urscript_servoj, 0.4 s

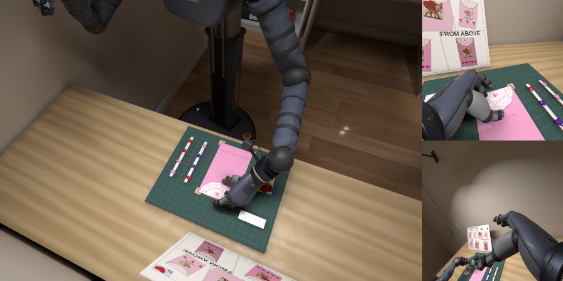R joints 38 23 -1 129 76 -75 58, 450 -72 487, -9 93 -35, 94 20 28, 96, tips 15 -12 123, 21 106 124, 4 106 125, -13 107 122, -28 104 102. L joints -1 35 14 81 77 -57 -6, 504 401 26, 11 -63 -77, -98 -18 0, 39, tips 16 -9 124, 15 -83 125, 6 -44 75, -10 -41 65, -21 -39 59. Torso joints 773. Camera 758 584 813, -42 -34 -84, -58 81 -4
servoj([0.6690, 0.3988, -0.0214, 2.2434, 1.3305, -1.3164, 1.0164]) # right
rq_move(0) # right
set_thumb([0.015, -0.012, 0.123]) # right
set_index([0.021, 0.106, 0.124]) # right
set_middle([0.004, 0.106, 0.125]) # right
set_ring([-0.013, 0.107, 0.122]) # right
set_little([-0.028, 0.104, 0.102]) # right
servoj([-0.0216, 0.6069, 0.2494, 1.4182, 1.3492, -0.9951, -0.1026]) # left
rq_move(151) # left
set_thumb([0.016, -0.009, 0.124]) # left
set_index([0.015, -0.083, 0.125]) # left
set_middle([0.006, -0.044, 0.075]) # left
set_ring([-0.010, -0.041, 0.065]) # left
set_little([-0.021, -0.039, 0.059]) # left
set_torso([0.773])

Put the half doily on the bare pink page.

servoj([0.6689, 0.3995, -0.0200, 2.2450, 1.3315, -1.3170, 1.0173]) # right
servoj([-0.0751, 0.5889, 0.2823, 1.5014, 1.3055, -0.9416, -0.0318]) # left
rq_move(142) # left
set_thumb([0.013, -0.007, 0.124]) # left
set_index([0.015, -0.085, 0.125]) # left
set_little([-0.021, -0.039, 0.060]) # left
